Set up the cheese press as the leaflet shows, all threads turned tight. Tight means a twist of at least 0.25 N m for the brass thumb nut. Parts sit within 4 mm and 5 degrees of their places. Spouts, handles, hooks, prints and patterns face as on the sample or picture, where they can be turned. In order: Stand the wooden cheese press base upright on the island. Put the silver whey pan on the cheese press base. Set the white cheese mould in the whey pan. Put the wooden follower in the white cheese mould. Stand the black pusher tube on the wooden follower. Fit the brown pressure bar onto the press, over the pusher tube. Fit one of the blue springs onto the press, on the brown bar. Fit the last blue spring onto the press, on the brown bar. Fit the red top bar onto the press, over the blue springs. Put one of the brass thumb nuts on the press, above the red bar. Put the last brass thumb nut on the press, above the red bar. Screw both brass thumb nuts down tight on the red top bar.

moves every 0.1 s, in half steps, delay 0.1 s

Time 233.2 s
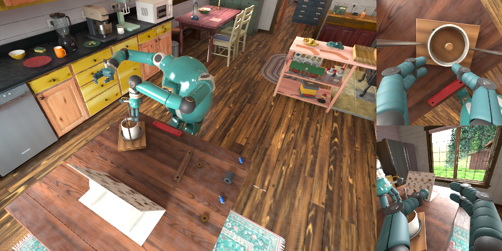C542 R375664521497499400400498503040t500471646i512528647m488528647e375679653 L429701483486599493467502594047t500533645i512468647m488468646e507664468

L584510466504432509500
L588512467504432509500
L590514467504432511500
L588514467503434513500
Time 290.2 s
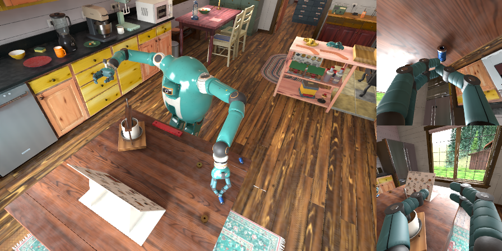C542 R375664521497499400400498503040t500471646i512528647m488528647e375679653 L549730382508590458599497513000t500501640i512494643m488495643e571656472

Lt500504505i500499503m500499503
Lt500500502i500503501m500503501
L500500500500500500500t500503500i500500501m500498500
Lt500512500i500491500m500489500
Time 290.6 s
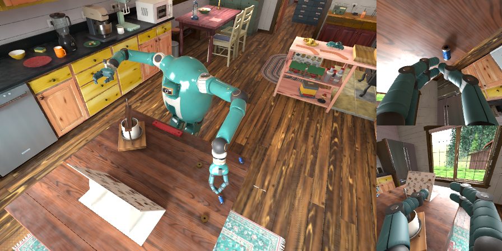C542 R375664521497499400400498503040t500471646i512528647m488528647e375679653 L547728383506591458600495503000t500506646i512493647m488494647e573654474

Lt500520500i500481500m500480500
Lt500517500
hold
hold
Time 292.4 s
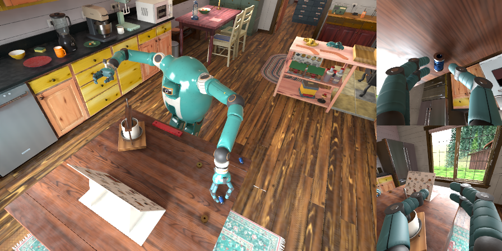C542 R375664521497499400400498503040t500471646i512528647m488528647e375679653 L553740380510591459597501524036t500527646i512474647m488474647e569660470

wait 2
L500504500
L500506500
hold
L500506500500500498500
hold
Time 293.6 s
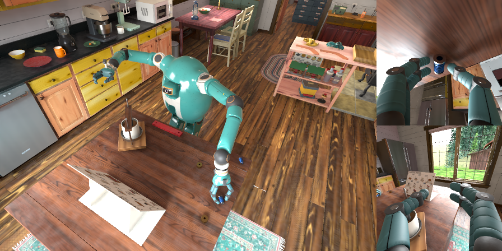C542 R375664521497499400400498503040t500471646i512528647m488528647e375679653 L553742379509591459597501524030t500524646i512475647m488477647e568661470

Lt500495500i500506500m500506500
Lt500495500i500506500m500506500
Lt500495500i500506500m500506500
Lt500497500i500506500m500506500
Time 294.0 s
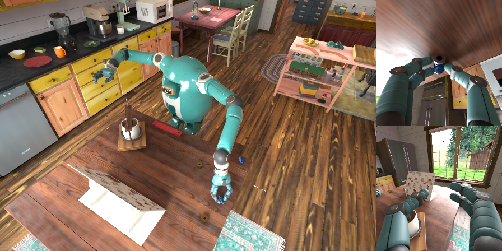C542 R375664521497499400400498503040t500471646i512528647m488528647e375679653 L553741379509591459597501524018t500518646i512480647m488484647e568660470

Lt500500499i500507499m500501499
Lt500493497i500505498m500506497
Lt500483493i500511495m500513494
Lt500475488i500517493m500519492
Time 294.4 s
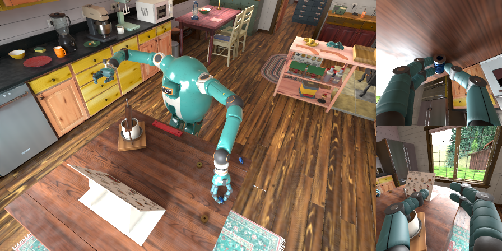C542 R375664521497499400400498503040t500471646i512528647m488528647e375679653 L553741379510591459597501524015t500517645i512483647m488486647e568661470

L502500500t500474487i500520492m500520491
L500486502500502500500
L497468503500506498500t500479489i500518492m500518492
L485450511501520496500t500484493i500515494m500514494
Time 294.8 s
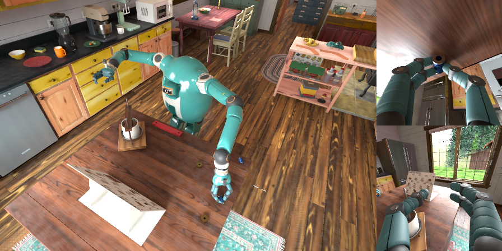C542 R375664521497499400400498503040t500471646i512528647m488528647e375679653 L553741379510591459597500523012t500514645i512483647m488487646e568660470

L471444520501536494500
L458448529500552490500
L449456535499562487500
L444464538499566487500t500482492i500516494m500515494
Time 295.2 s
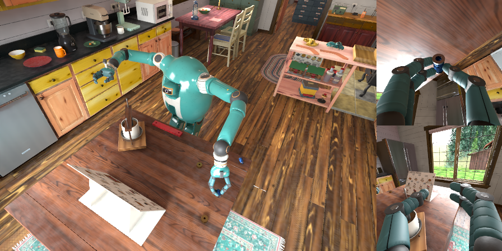C542 R375664521497499400400498503040t500471646i512528647m488528647e375679653 L547729383503590457600495498013t500515645i512483647m488487646e574655474

L439466541497568487500t500480491i500518493m500517493
L437468543495568486500t500481491i500517493m500516493
L434468544493566488500t500480491i500518493m500517493
L432470544491566488500t500478489i500520492m500519492
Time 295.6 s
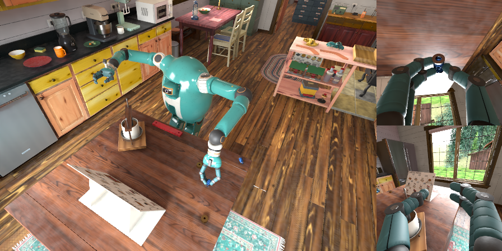C542 R375664521497499400400498503040t500471646i512528647m488528647e375679653 L534722392490590457585485450012t500514645i512483647m488487647e580653478

L434470544489566487500t500480491i500518493m500517493
L434470544486566489500t500481491i500517493m500516493
L434470544484566488500t500483492i500516493m500515494
L435470542482566488500t500484493i500515494m500514494
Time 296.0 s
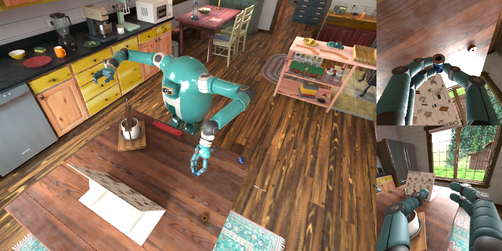C542 R375664521497499400400498503040t500471646i512528647m488528647e375679653 L517714403475587458543471415012t500515645i512483647m488487647e583652481

L434470544480564487500
L434470544478564489500
L434470544476564490500
L434470544474562490500
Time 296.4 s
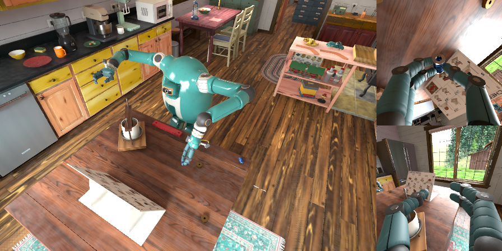C542 R375664521497499400400498503040t500471646i512528647m488528647e375679653 L504708411464584459502457410012t500515645i512483647m488487647e583651482

L434470544472560489500
L434470544470560489500
L433470542467560490500e488490497
L432470544465560492500
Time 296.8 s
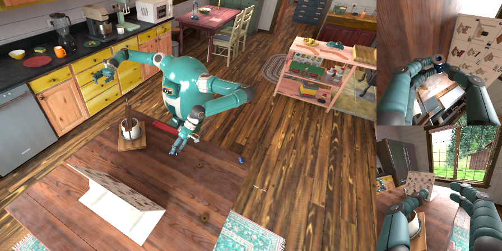C542 R375664521497499400400498503040t500471646i512528647m488528647e375679653 L487700422451578462455440434012t500515645i512483647m488487647e581650481

L434470544463558491500
L437472543461554491500
L435470542461554493500
L432470544459554492500
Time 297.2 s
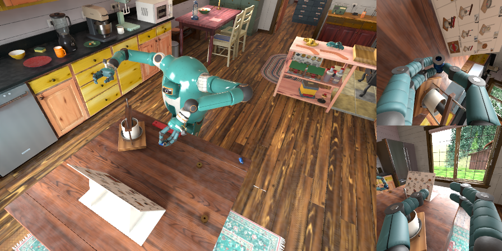C542 R375664521497499400400498503040t500471646i512528647m488528647e375679653 L472694432440571464431431479012t500515645i512483647m488487647e578648479

L434472544457552492500
L434470544454550493500
L435470542454550495500e470486487
L435470542452548495500e468484488
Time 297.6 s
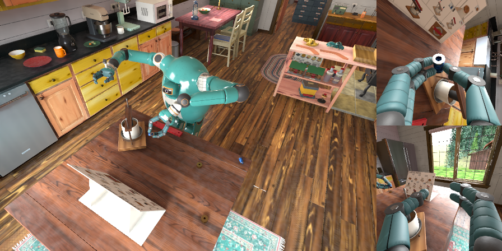C542 R375664521497499400400498503040t500471646i512528647m488528647e375679653 L459688441431564467428435523012t500515645i512483647m488487647e573647476

L435470542449546496500e466488488
L434472544449546496500e464488487
L435470542448544496500
L434472544445542497500
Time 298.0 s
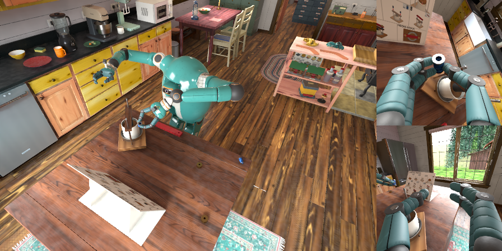C542 R375664521497499400400498503040t500471646i512528647m488528647e375679653 L445681450422555471443455569012t500515645i512483647m488487647e565644474

L435472542447538500500
L442474538451534499500
L452478532457530500500
L464484522469520501500
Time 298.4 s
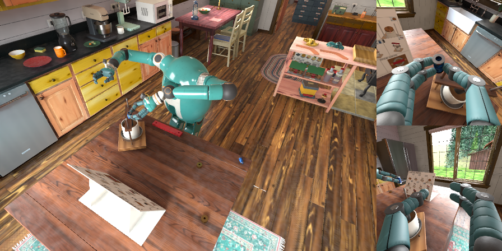C542 R375664521497499400400498503040t500471646i512528647m488528647e375679653 L430675460415546475467489594012t500515645i512483647m488487647e555642471

L478490515482512500500
L490494506492506500500
hold
hold
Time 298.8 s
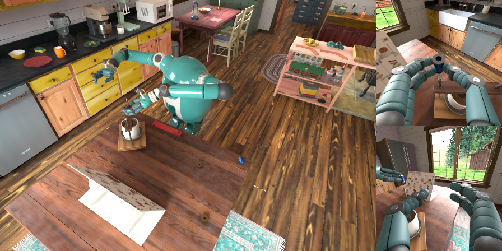C542 R375664521497499400400498503040t500471646i512528647m488528647e375679653 L425672463412542478478505597012t500515645i512483647m488487647e551641470

L500500500
L500500500500500500500
hold
L500508500500500498500
L500520502501500496500
L498530501501500494500e490496500
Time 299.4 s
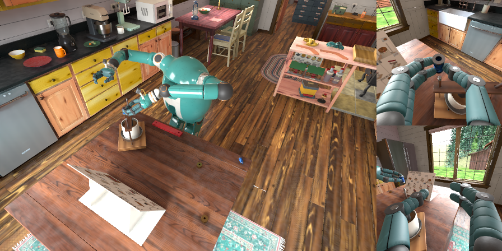C542 R375664521497499400400498503040t500471646i512528647m488528647e375679653 L425673463412543478478505597012t500515645i512483647m488487647e551641470

L498532501502500492500e488496499
L498522501501500494500
L500512500
hold
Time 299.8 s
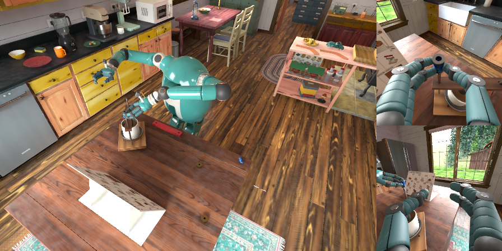C542 R375664521497499400400498503040t500471646i512528647m488528647e375679653 L424679464414547479479505598012t500515645i512483647m488487647e549641470

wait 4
L498500500
hold
L498500500
hold
hold
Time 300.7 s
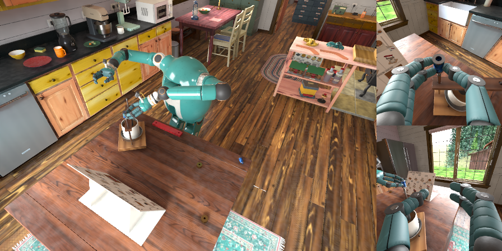C542 R375664521497499400400498503040t500471646i512528647m488528647e375679653 L424679463414547479479505598012t500515645i512483647m488487647e549642470

hold
L500504500
L500506500
L500508500
L500510500
L500512500i500516493
